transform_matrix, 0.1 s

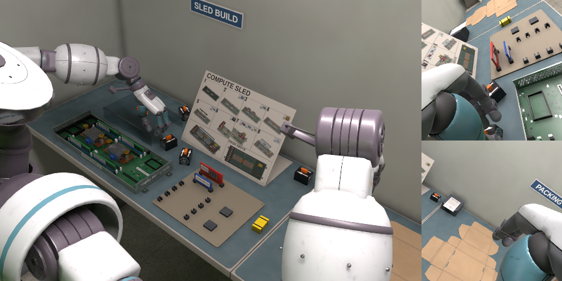R 429 -545 531, 0 0 -100, 100 0 0, 119, tips 21 -14 152, 30 130 154, 6 130 155. L 727 338 101, 0 0 -100, -29 96 0, 20, tips 21 -38 153, 34 -78 155, 9 -78 154. Base. Camera -206 -756 1133, 60 52 -60, 67 -75 2
right matrix: 0.000 1.000 -0.002 0.429 1.000 0.000 -0.004 -0.545 -0.004 -0.002 -1.000 0.531; gripper: 0.119; thumb: 0.021 -0.014 0.152; index: 0.030 0.130 0.154; middle: 0.006 0.130 0.155
left matrix: -0.958 -0.287 0.004 0.727 -0.287 0.958 0.002 0.338 -0.005 0.000 -1.000 0.101; gripper: 0.020; thumb: 0.021 -0.038 0.153; index: 0.034 -0.078 0.155; middle: 0.009 -0.078 0.154
base: 0.000 0.000 0.000

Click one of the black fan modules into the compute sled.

right matrix: 0.000 1.000 -0.002 0.429 1.000 0.000 -0.003 -0.545 -0.003 -0.002 -1.000 0.531
left matrix: -0.991 -0.133 0.000 0.751 -0.133 0.991 0.012 0.328 -0.001 0.012 -1.000 0.104
